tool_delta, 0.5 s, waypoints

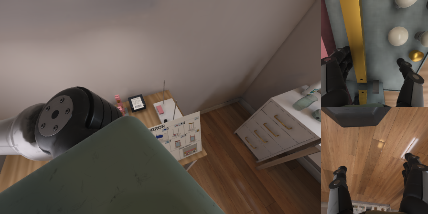R 264 1116 -311, 8 99 -9, 73 1 69, 126, tips 0 -79 143, 23 77 145, 0 78 144, -23 78 145. L -585 809 330, -2 100 2, 30 2 -95, 112, tips 0 66 145, 23 -63 146, 0 -64 147, -23 -64 147. Base. Head 49 53. Camera 1602, 0 80 60, 100 0 0

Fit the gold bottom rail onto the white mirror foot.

R500500500t500499499i500500500m500500500r500500500 L499488500501500498471t500487500i500500500m500518500r500518500 B500500500 E500500
